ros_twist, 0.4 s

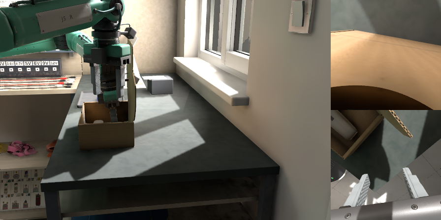R 632 -314 196, 0 1 -100, 83 -56 -1, 60. L 650 -48 20, 10 0 -100, 0 -100 0, 60. Base. Camera 635 -1148 394, 17 94 -29, 99 -17 1

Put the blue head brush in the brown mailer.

right_twist: {linear: {x: 0.000, y: 0.000, z: 0.000}, angular: {x: 0.00, y: 0.00, z: 0.00}}
right_gripper: {position: 0.060}
left_twist: {linear: {x: -0.016, y: 0.001, z: 0.169}, angular: {x: 0.00, y: 0.00, z: 0.00}}
left_gripper: {position: 0.060}
cmd_vel: {linear: {x: 0.000, y: 0.000}, angular: {z: 0.000}}
